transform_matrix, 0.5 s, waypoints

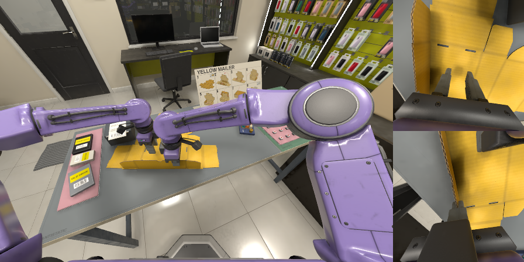R 414 82 56, -1 0 -100, 100 0 -1, 3. L 494 197 51, 0 0 -100, 100 0 0, 35. Base. Head 0 46. Camera 132 0 531, 70 0 -72, 0 -100 0
right matrix: 0.001 1.000 -0.009 0.414 1.000 -0.001 0.000 0.082 0.000 -0.009 -1.000 0.056; gripper: 0.003
left matrix: 0.002 1.000 0.003 0.494 1.000 -0.002 -0.001 0.197 -0.001 0.003 -1.000 0.051; gripper: 0.035
base: 0.000 0.000 0.000
head: -0.002 0.801

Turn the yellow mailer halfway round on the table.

right matrix: -0.137 0.991 0.000 0.400 0.991 0.137 -0.001 0.040 -0.001 0.000 -1.000 0.056; gripper: 0.000
left matrix: 0.002 1.000 0.001 0.435 1.000 -0.002 0.000 0.233 0.000 0.001 -1.000 0.178
